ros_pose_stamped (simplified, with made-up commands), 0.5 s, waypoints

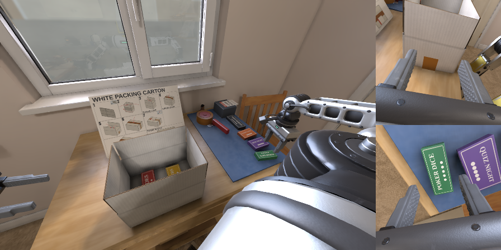R 143 -599 96, 0 0 -100, 83 -56 0, 57. L 456 126 199, -34 -90 -26, -93 36 0, 60. Base. Head -42 38. Camera 104 -57 514, 59 -53 -62, -67 -74 0
right_pose: {position: {x: 0.1430, y: -0.5989, z: 0.0957}, orientation: {x: -0.883, y: -0.470, z: -0.001, w: 0.001}}
right_gripper: {position: 0.0573}
left_pose: {position: {x: 0.4565, y: 0.1256, z: 0.1992}, orientation: {x: 0.451, y: -0.654, z: 0.344, w: 0.500}}
left_gripper: {position: 0.0601}
base: {forward: 0.0000, left: 0.0000, turn_left: 0.000}
head: {pan: -0.730, tilt: 0.663}

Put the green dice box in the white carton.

right_pose: {position: {x: 0.1242, y: -0.6269, z: 0.0311}, orientation: {x: -0.881, y: -0.473, z: -0.001, w: 0.000}}
right_gripper: {position: 0.0564}
left_pose: {position: {x: 0.4563, y: 0.1254, z: 0.1995}, orientation: {x: 0.451, y: -0.654, z: 0.344, w: 0.500}}
head: {pan: -0.727, tilt: 0.664}
